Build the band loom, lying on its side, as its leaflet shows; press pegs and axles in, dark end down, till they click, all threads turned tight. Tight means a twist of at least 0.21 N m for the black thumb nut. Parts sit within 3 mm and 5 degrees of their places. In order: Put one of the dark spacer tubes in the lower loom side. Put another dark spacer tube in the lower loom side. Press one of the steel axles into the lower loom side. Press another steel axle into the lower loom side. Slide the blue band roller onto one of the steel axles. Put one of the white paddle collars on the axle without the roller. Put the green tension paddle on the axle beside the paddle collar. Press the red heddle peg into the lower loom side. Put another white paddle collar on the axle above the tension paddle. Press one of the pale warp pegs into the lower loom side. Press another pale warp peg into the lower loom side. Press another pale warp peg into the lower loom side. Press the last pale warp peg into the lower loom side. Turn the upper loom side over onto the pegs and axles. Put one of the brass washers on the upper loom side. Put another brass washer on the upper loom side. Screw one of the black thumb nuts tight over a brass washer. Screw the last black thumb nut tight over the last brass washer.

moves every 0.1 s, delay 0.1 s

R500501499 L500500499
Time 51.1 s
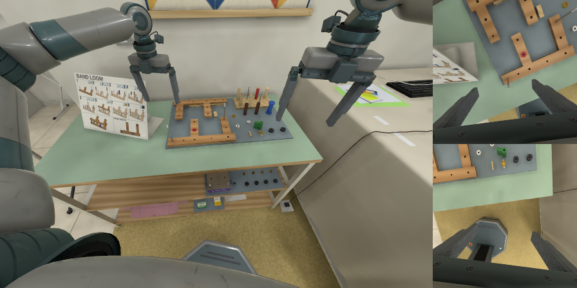C550 R562569330500600500598500482128e634514288 L441588387500600500598500482128e379532330 E510549

B501499503
B503495511
B506490522
B509486533
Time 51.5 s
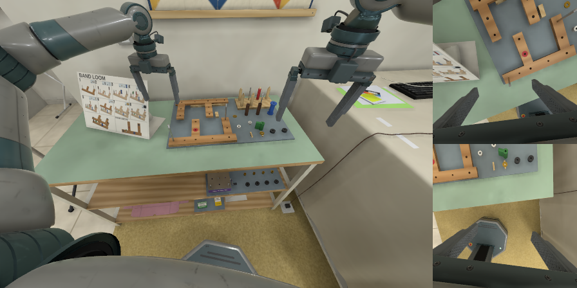C549 R562569330500600500598500482128e635514287 L441588387500600500598500482128e380532331 E510549

B512482543
B514478553
B517474562
B519471568
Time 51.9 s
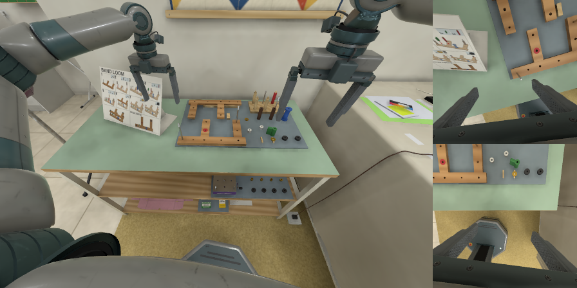C549 R562569330500600500598500482128e634514284 L441588387500600500598500482128e381532332 E510549

B521469574
B523468578
B524467581
B524467582
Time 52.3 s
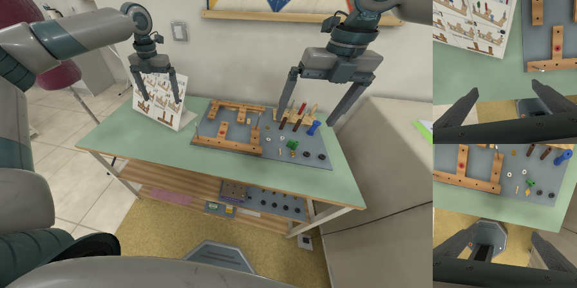C549 R562569330500600500598500482128e634514283 L441588387500600500598500482128e381532333 E510549

B523467582
R500500498 B522467580
B521469576
B520471570
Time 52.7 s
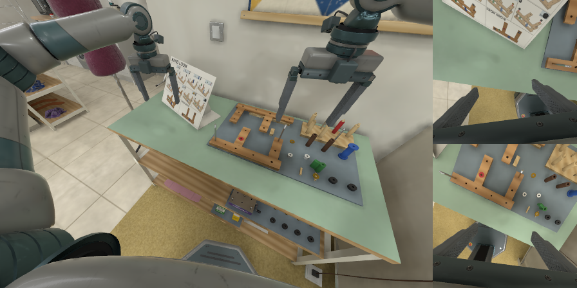C550 R562569330500600500598500482128e634514283 L441588387500600500598500482128e381532333 E510549

B518474563
B515477555
B513481546
B510485536
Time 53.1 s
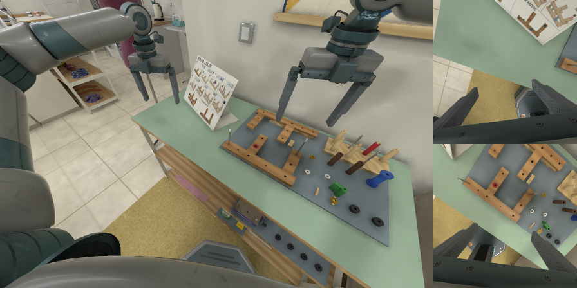C550 R561569329500600500598500482128e634514288 L441588387500600500598500482128e379532330 E510549

B507490525
B503494513
hold
hold
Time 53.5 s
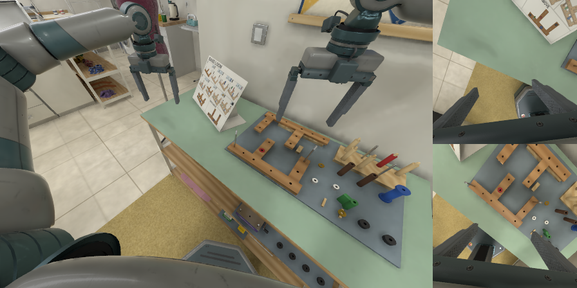C550 R562569329500600500598500482128e634514287 L441588387500600500598500482128e379532330 E510549

hold
hold
hold
hold
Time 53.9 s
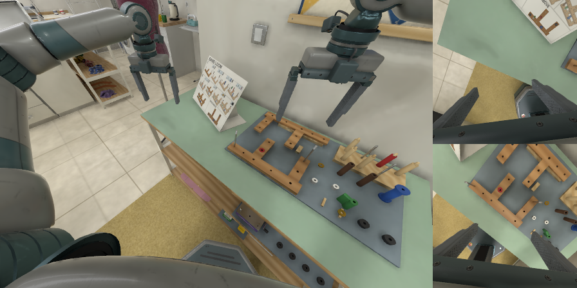C550 R562569330500600500598500482128e634514288 L441588387500600500598500482128e379532330 E510549

hold
E498500
E481497
E452493
E418489
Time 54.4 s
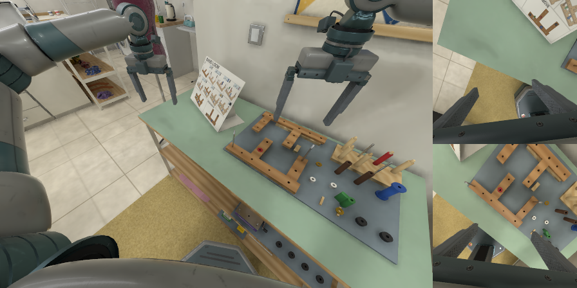C549 R558569332500600500599500486128e632514292 L436588385500600500599500486128e376532326 E508548

E393485
E384484
E396486
E426490
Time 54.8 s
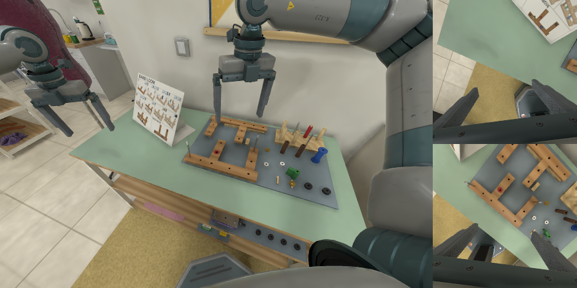C546 R510570346500600500596500528128e594515341 L377589344500600500596500528128e347533266 E483545

hold
hold
hold
hold
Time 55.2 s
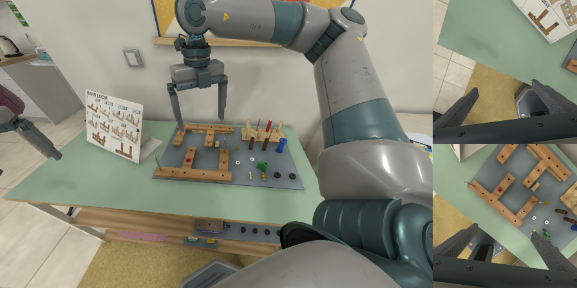C544 R488571346500600500589500546128e571516358 L357590318500600500589500546128e343534236 E472543

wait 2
R502501500
R508506505500502500500
R516512511500504500460
R528522521500508500460
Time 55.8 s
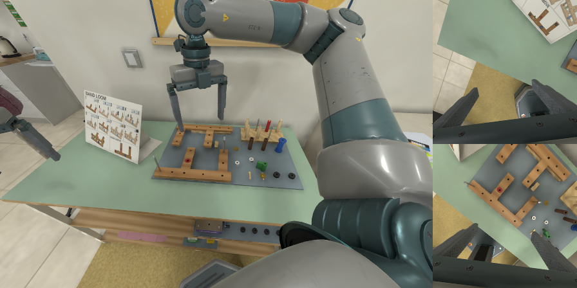C544 R488571347500600500589500545126e571516358 L357590318500600500589500546128e343534235 E472543

R539530529500510500460
R547536536500513500460e548529495
R551540539500514500460e551530492
R553541540501514500482e551530489
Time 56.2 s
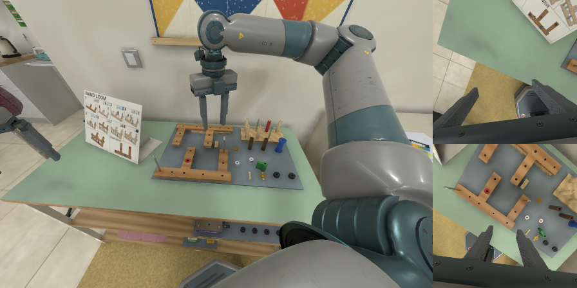C544 R501582358500600499594500534047e586525357 L357589318500600500589500546128e343534235 E472543

R553541540501514500500e549530487
R553541540501514500500e546531486
R553541541501514500500e541528485
R553541541501515500500
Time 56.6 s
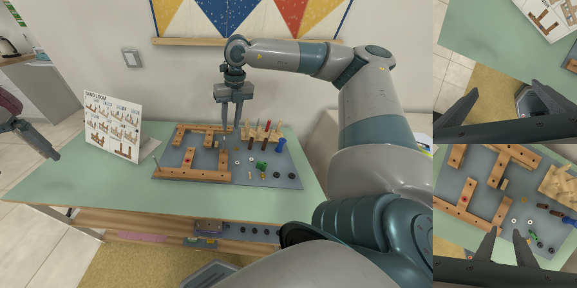C544 R516593369500600500598501521038e597533354 L357589318500600500589500546128e343534235 E472543

R554541541501515500500
R554541541501515499500
R553541540501514499500
R550540538501514499500
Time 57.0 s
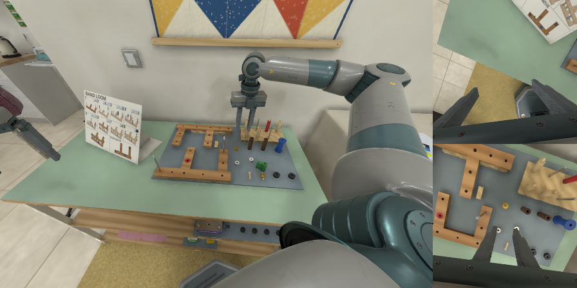C544 R534607384500600500600500503038e611543347 L357589318500600500589500546128e343534235 E472543

R546539535501513500500
R534537525e512511492
R521535515501505500500
R510528507
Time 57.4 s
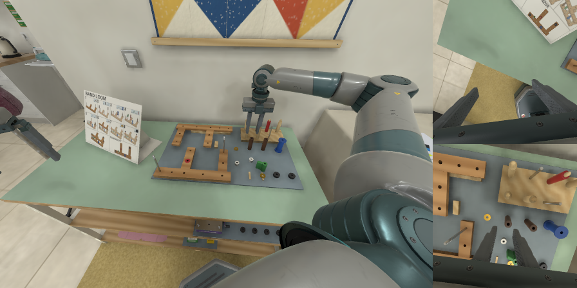C544 R545618392500600500600500492038e615548344 L357589318500600500589500546128e343534235 E472543

R504520502
hold
hold
R500502499
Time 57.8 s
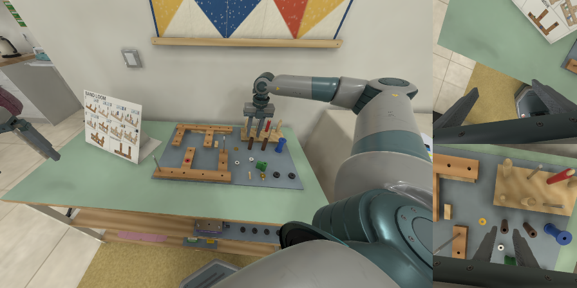C544 R547624393500600500600500491038e616549344 L357589318500600500589500546128e343534235 E472543

hold
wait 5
R500507498
R499515498499500500500
R500526498
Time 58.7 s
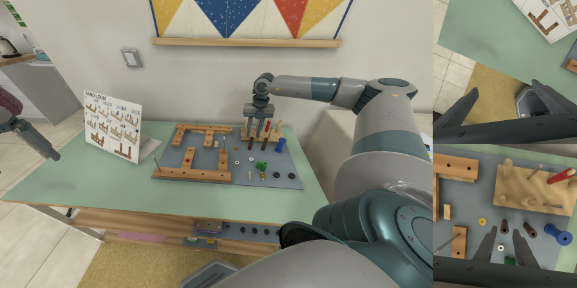C544 R547625393500600500600500491038e616550344 L357589318500600500589500546128e343534235 E472543

R500533499
R500533499
R500529498
R500519499
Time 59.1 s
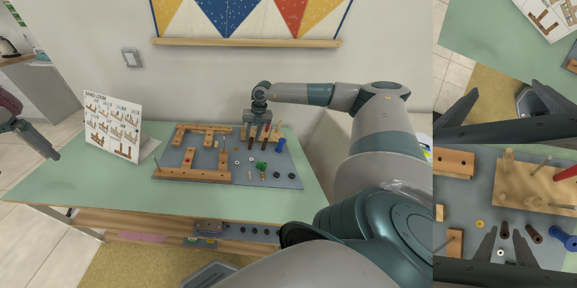C544 R547633393500600499600500491038e615552345 L357589318500600500589500546128e343534235 E472543

R500512499
hold
hold
hold
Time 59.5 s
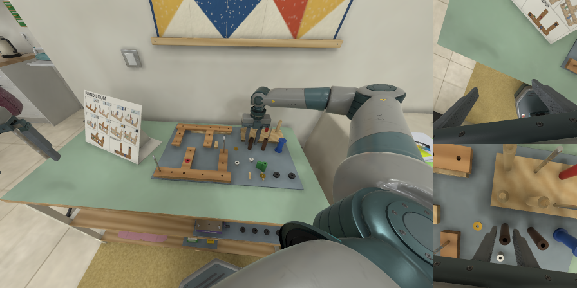C544 R547638393500600499600500491038e615554345 L357589318500600500589500546128e343534235 E472543

R500500499501500500462
hold
hold
R500500499500500500500
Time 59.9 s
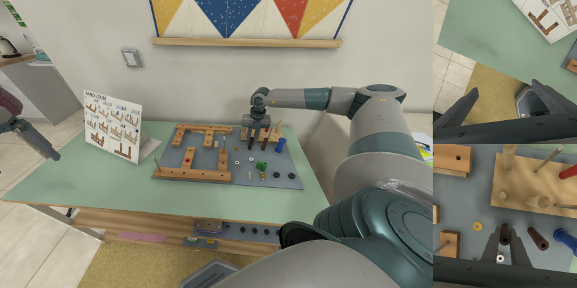C544 R547638393500600500600500491021e615554345 L357589318500600500589500546128e343534235 E472543

R500499499
R499492499
R497482498
R487469495
R476460491
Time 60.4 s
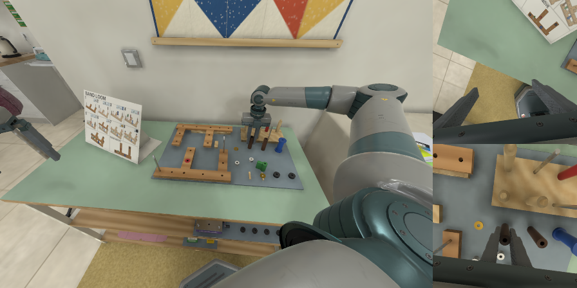C544 R546634393500600500600500491021e615553345 L357589318500600500589500546128e343534235 E472543

R464454488e480479513
R457452486
R452451485
R452451484
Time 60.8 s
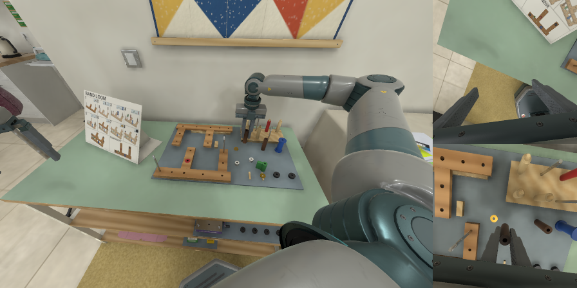C544 R534619389500600500600500491021e609547349 L357589318500600500589500546128e343534235 E472543

R451451484
R452452484
R453454485
R458460485
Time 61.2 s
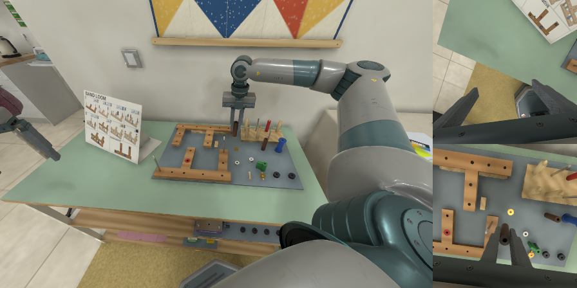C544 R520606385500600500600500491021e601541353 L357589318500600500589500546128e343534235 E472543

R468476488e473482509
R479494492
R489506496
R495510498
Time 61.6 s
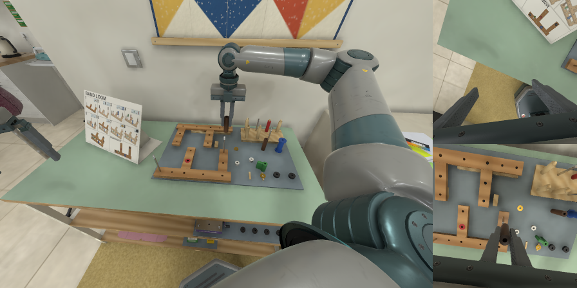C544 R510599382500600500600500491021e591535357 L357589318500600500589500546128e343534235 E472543

R499508499
hold
hold
hold
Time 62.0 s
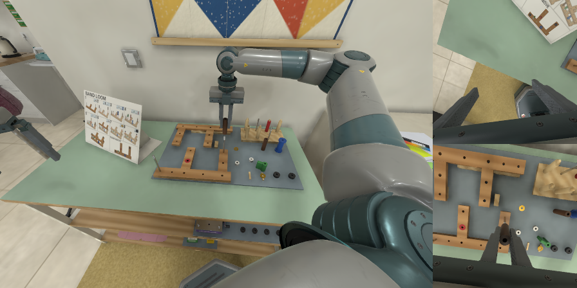C544 R510601382500600500600500491021e591536357 L357589318500600500589500546128e343534235 E472543

R500506498
R500511498
R500515498
R500515498
R501516499
